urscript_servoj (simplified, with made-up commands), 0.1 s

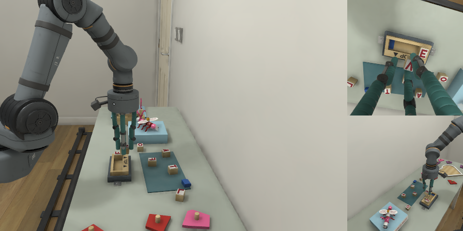R joints 37 -77 15 123 -13 48 -28, 412 90 92, 1 0 -100, -83 56 -1, 35. Torso joints 653. Camera 419 -780 508, 17 93 -32, 99 -16 5
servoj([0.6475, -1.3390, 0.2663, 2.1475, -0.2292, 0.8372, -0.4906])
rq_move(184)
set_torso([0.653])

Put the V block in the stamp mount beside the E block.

servoj([0.6433, -1.3976, 0.2616, 2.2092, -0.2000, 0.7756, -0.5066])
rq_move(192)
